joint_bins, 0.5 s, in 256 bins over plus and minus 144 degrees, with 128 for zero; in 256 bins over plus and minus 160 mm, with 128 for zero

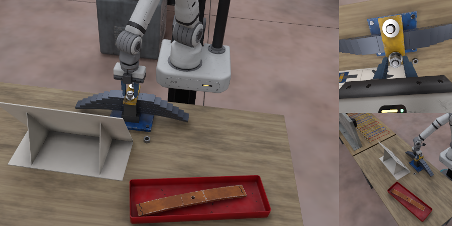R joints 26 15 118 0 47 -23, 447 -193 160, -1 0 -100, 6 100 0, 34. Torso joints 480. Base. Camera 1531 17 1059, -74 -4 -67, -10 99 6

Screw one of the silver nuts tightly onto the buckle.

128 128 128 128 128 75 79 128 128 128 128
